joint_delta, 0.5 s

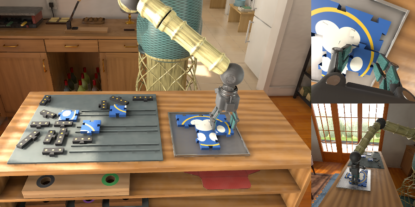R joints 107 -4 53 81 -63 -58 67, 737 226 39, 0 0 -100, -7 100 0, 72. Torso joints 682. Base. Camera 1680 -42 725, -85 -1 -53, -3 100 2

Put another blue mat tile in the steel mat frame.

R497498497498499503499498 B500500500
